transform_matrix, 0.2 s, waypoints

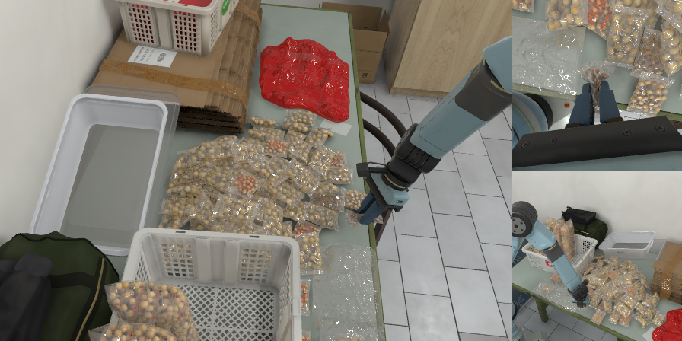R 626 -66 79, 15 31 -94, 90 -43 0, 14. Camera 306 596 936, 50 -47 -73, -64 -77 5
matrix: 0.401 0.904 0.146 0.626 0.850 -0.427 0.309 -0.066 0.342 0.001 -0.940 0.079; gripper: 0.014

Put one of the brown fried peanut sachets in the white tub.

matrix: 0.401 0.905 0.145 0.635 0.850 -0.426 0.310 -0.058 0.342 -0.001 -0.940 0.108; gripper: 0.013
